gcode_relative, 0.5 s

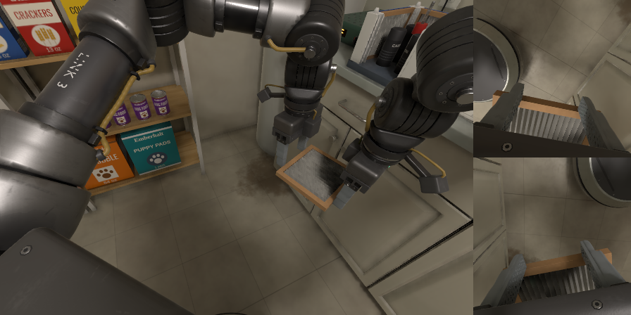R 465 -69 812, 2 5 -100, -92 39 0, 69. L 525 70 813, -3 -5 -100, 92 -39 -1, 70. Base. Head 25 46. Camera 124 34 1189, 63 29 -72, 42 -91 0

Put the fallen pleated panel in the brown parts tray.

T1 G91 G1 X-0.5 Y-0.3 Z9.0 A0.0 B0.0 C0.0 S69.5
T2 G91 G1 X0.1 Y0.1 Z9.6 A0.0 B0.0 C0.0 S69.6
